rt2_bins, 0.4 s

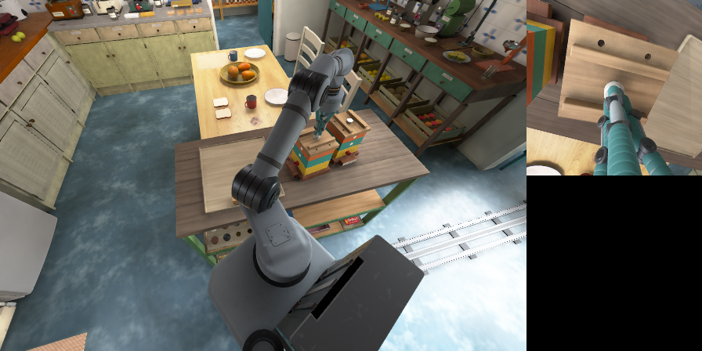R 340 -506 253, 0 0 -100, -66 75 0, 7. Base. Head -41 55. Camera -5 121 866, 43 -38 -82, -65 -76 0

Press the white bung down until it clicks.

0 128 128 123 128 128 128 239 128 128 128 128 128
